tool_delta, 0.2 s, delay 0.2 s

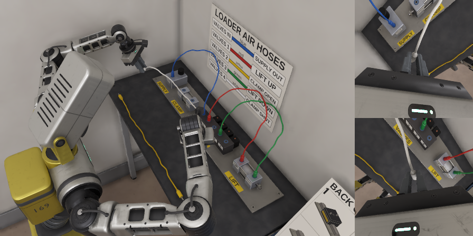R 83 919 722, 22 92 33, 97 -22 -4, 14. L -165 919 1182, 40 92 6, -38 22 -90, 14. Base. Camera 1947, 0 73 69, 100 1 0

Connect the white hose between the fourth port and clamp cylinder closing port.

R508532500494527521487 L561504511505527479486 B500500500
